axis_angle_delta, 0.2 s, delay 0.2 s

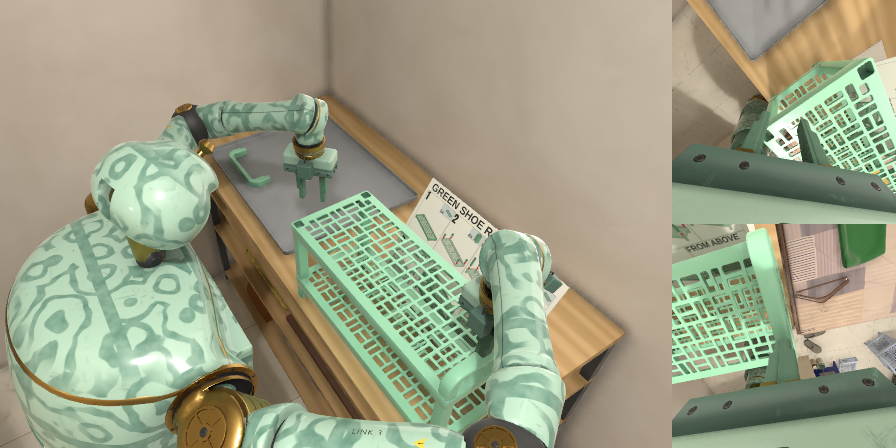R 480 -274 1109, -1 0 -100, 0 -100 0, 0. L 465 252 1079, 3 1 -100, 65 -76 1, 40. Base. Camera 25 -543 1825, 39 62 -68, 84 -54 -1

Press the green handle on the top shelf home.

right position: 7.3 0.0 0.1; rotation: -0.61 0.78 0.14 0.3
left position: 0.0 0.0 0.0
base: 0.0 0.0 0.0
